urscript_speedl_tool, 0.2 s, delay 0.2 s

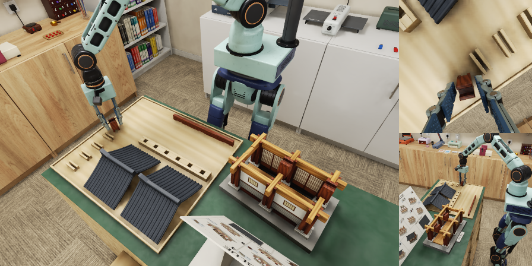R -382 644 698, 1 100 0, -85 1 -53, 40. Base. Camera 691, -4 72 69, 100 6 0

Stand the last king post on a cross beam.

speedl(in_tool([0.000, 0.000, 0.000, 0.00, 0.00, 0.00]), a=5)
rq_move(229)
set_base([0.000, 0.000, 0.00])
